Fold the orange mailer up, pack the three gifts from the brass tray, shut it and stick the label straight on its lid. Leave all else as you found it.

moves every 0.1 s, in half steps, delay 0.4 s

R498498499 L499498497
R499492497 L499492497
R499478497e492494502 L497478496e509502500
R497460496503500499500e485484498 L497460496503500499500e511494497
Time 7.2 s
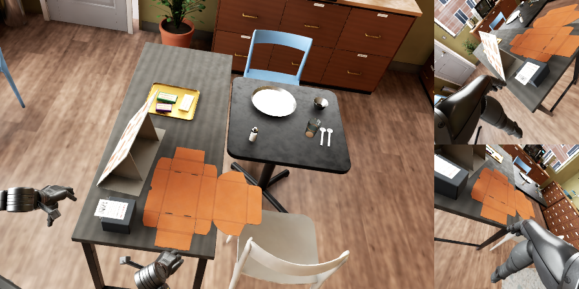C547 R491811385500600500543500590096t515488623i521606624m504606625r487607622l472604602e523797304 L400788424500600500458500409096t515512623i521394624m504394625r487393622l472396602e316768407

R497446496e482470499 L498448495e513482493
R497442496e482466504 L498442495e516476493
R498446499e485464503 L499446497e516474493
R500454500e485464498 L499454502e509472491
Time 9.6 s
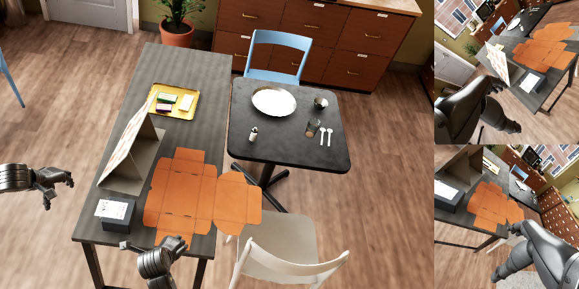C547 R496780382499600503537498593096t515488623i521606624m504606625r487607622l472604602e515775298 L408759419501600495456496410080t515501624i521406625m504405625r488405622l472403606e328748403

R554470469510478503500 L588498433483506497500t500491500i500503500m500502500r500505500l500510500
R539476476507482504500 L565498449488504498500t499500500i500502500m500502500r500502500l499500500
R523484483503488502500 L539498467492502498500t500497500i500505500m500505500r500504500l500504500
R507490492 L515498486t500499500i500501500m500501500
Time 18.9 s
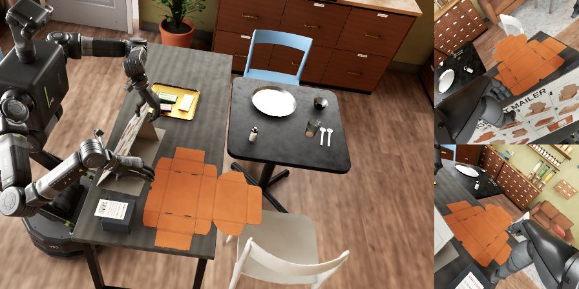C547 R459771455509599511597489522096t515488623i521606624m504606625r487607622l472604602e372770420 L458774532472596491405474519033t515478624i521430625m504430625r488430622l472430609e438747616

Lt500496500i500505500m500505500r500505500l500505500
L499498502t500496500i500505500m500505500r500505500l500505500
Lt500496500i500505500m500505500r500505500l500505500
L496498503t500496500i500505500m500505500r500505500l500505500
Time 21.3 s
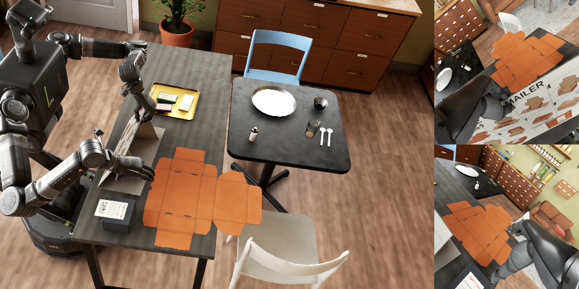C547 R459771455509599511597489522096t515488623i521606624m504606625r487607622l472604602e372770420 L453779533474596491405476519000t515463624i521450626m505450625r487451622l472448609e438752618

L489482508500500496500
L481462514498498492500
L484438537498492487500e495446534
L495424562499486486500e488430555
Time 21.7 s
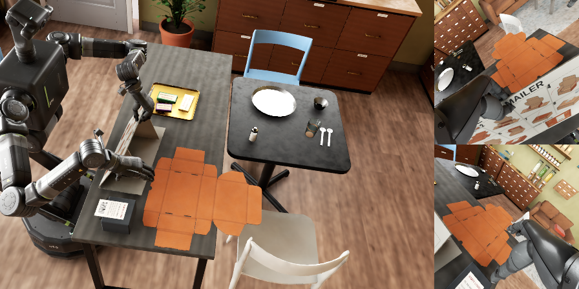C547 R459771455509599511597489522096t515488623i521606624m504606625r487607622l472604602e372770420 L453778533475596491405477519000t515463624i521450626m505450625r487451622l472448609e438751618

L512426585500480488500e479436566
L522442595499476493500e469446579
L528462601499472497500t502478491m500504498l500501500e464460581
L530474606499470497500
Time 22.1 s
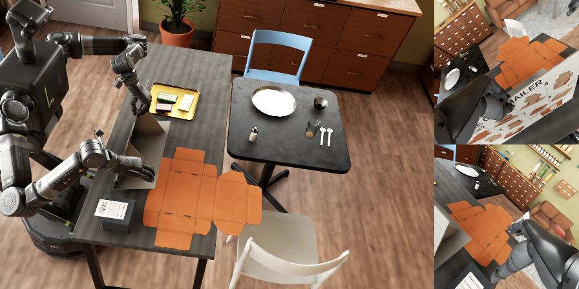C547 R459771455509599511597489522096t515488623i521606624m504606625r487607622l472604602e372770420 L451768540483598488402485514000t516463624i521450626m505450625r487452622l472448609e437743624

L527486607501472498500
L525490610500470500500
L521492610500470500500l500501499
L518494611500470500500
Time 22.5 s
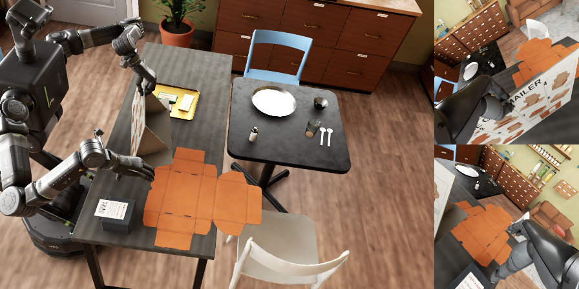C547 R459771455509599511597489522096t515488623i521606624m504606625r487607622l472604602e372770420 L457759560489598485401488495000t516463625i521449626m504451625r488453621l472448609e430735641

L514496614502470501500
L512496613502470501500e447504557
L509496611501470498500e445504554
L508496612501468498500e445504549
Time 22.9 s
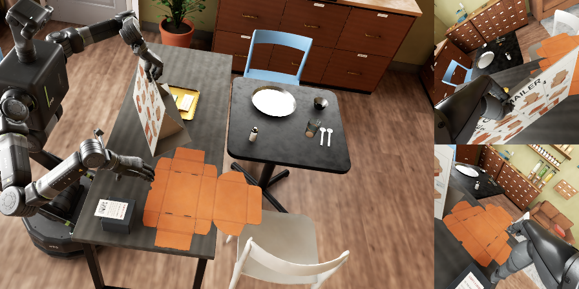C547 R459771455509599511597489522096t515488623i521606624m504606625r487607622l472604602e372770420 L462758580492598483404488476000t516463624i521449626m504451625r488453622l473449609e423737652

L505496613500470500500e442506546
L504496612500470500500
L505496610500470500500
L504500612502468501500
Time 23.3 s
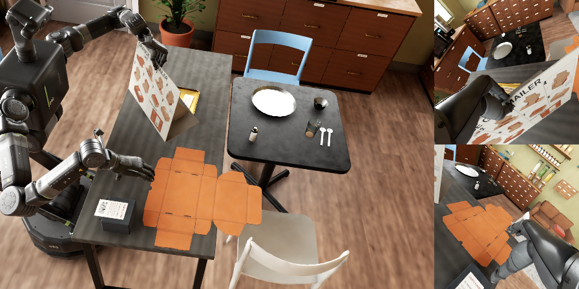C547 R459771455509599511597489522096t515488623i521606624m504606625r487607622l472604602e372770420 L465758603496598482411489456000t516463624i521449626m504451625r488453622l472450608e412738664

L506498611502468501500
L505498610502470501500
L505498610501470498500
L506498609501470498500
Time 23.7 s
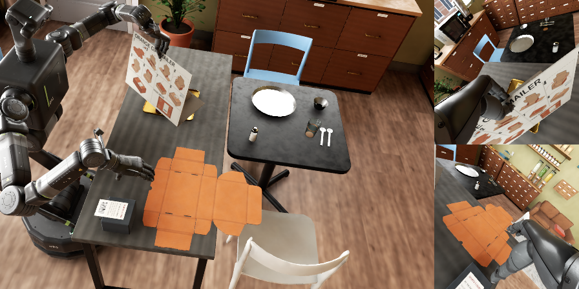C547 R459771455509599511597489522096t515488623i521606624m504606625r487607622l472604602e371770420 L467758630501598481425488435000t516463624i521449626m504451625r488453621l472450608e398740675

L506498609500468500500
L505500610500468500500
L506500609502468501500
L508500608503470499500t500478491m500503499
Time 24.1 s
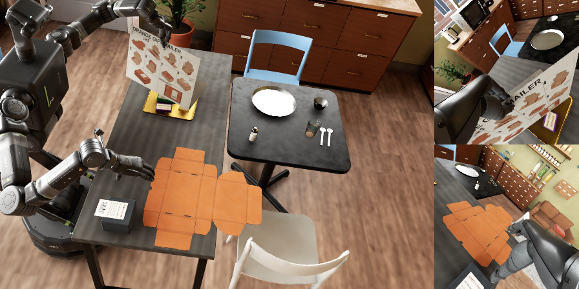C547 R459771455509599511597489522096t515488623i521606624m504606625r487607622l472604602e372770420 L469759653505598482441488420000t516463624i521449626m504451625r488453621l472450608e391742679

L509502606503470499500e499496502
L507506605501468498500e502496501
L508518596500470500500e506500497
L509530583500476500500e508502498
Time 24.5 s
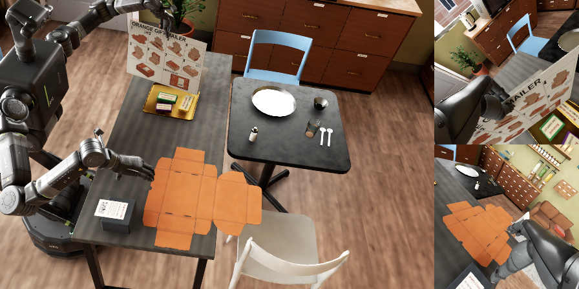C547 R459771455509599511597489522096t515488623i521606624m504606625r487607622l472604602e372770420 L471760676508598483461488409000t516462624i521449626m504451625r488453621l472450608e388742680

L507532550503486499500
L503528520503494499500
L497516501
L497502496
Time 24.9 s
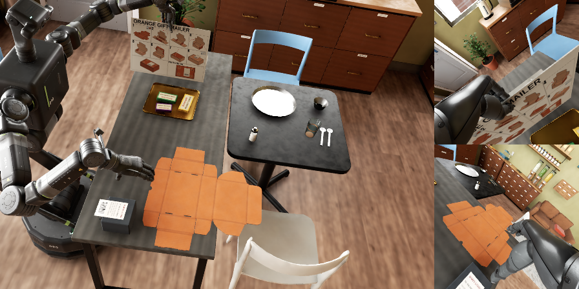C547 R459771455509599511597489522096t515488623i521606624m504606625r487607622l472604602e372770420 L473764697511598485480487403000t516462624i521449626m504451625r488453622l472450608e389742680

hold
hold
hold
hold
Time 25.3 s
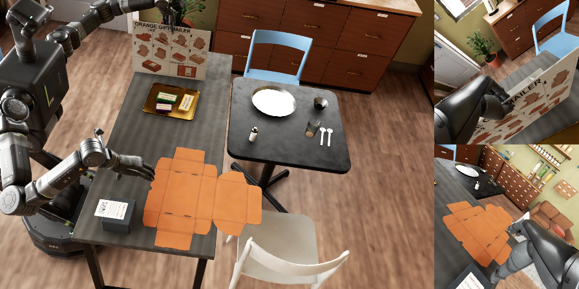C547 R459771455509599511597489522096t515488623i521606624m504606625r487607622l472604602e372770420 L474769700512598486483488402000t516462624i521449626m504450625r487453622l472450608e388743680

L498494495
L499494493
hold
hold
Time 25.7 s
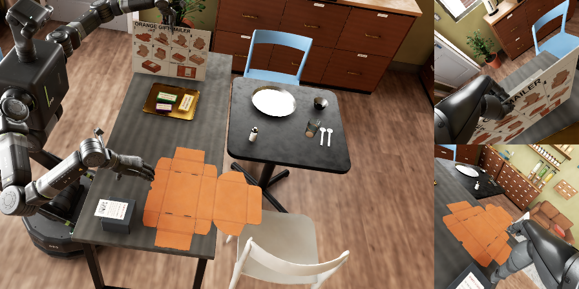C547 R459771455509599511597489522096t515488623i521606624m504606625r487607622l472604602e372770420 L474769700512598486483488402000t516462624i521449626m504450625r487453622l472450608e388743680

hold
R512510507499498502500 L495504502
R530522519496496503500 L493512505503500499500
R554540535494494503500 L494518506
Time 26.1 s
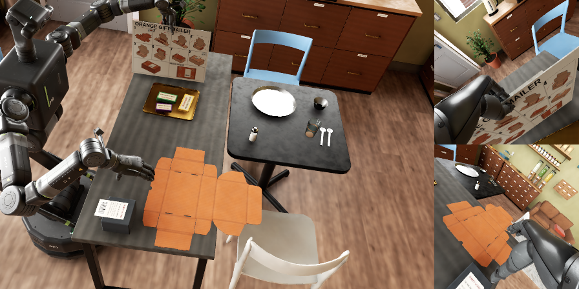C547 R459771455509599511597489522096t515488623i521606624m504606625r487607622l472604602e372770420 L474769699512598486483488402000t516462624i521449626m504450625r487453622l472450608e388743680

R572556547493494505500 L496518507500500500500
R583564553492492507500 L499516511496500500500
R583564553490492506500 L499512518495500502500
R578568553491494504500 L500514528492500502500
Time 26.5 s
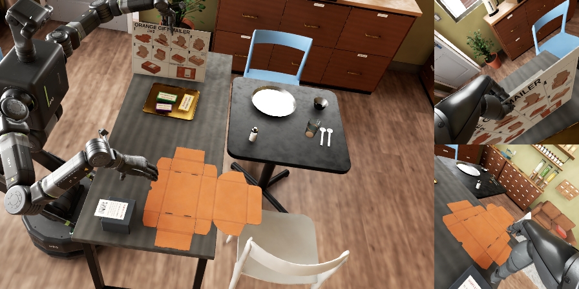C547 R465775459507599509596491525096t515488623i521606624m504606625r487607622l472604602e378772423 L473771700512598487483489402000t516462624i521449626m504451625r487453622l472450608e387743680

R574576553494494503500 L501516535492500502500
R568584550495496502500 L499520538489500503500
R561590546496496500500 L499524538489500503500
R552598543497498501500 L500524537489500503500
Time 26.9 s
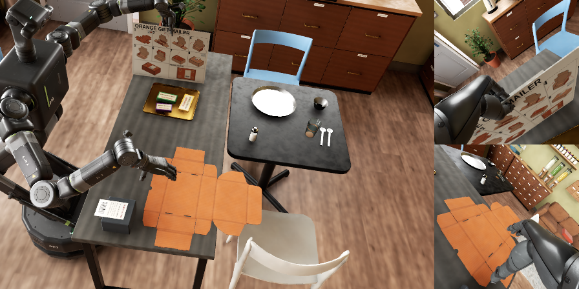C547 R482789470502600503595498530096t515488623i521606624m504606625r487607622l472604602e394776435 L473774705512598483483486403000t516462624i521449626m504450625r487453622l472450608e387744680

R545600539 L499524530492500502500
R539602536 L498522524494500503500
R534590533 L497518517496500503500
R526568524 L499510506
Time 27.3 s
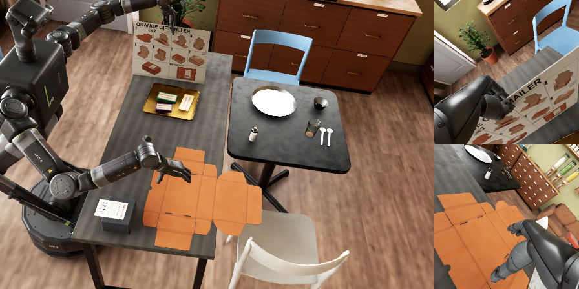C547 R495808480500600500594501533096t515488623i521606624m504606625r487607622l472604602e402781447 L474777713511596476483478404000t516462624i521449626m504450625r487452622l472450608e390744679

R515544513 L498504499
R507518504
R500506500
hold
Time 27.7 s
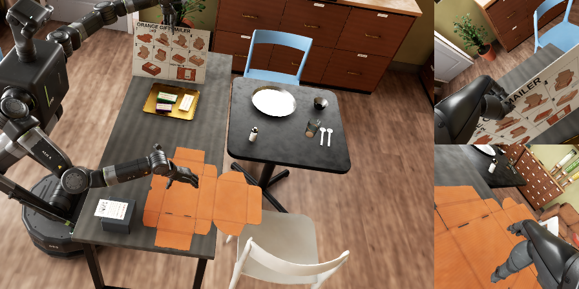C547 R503827487499600500594501533096t515488623i521606624m504606625r487607622l472604602e406786458 L474780718510595472484474405000t516462624i521449626m504450625r487452622l472450608e393744678

hold
hold
hold
R500498496
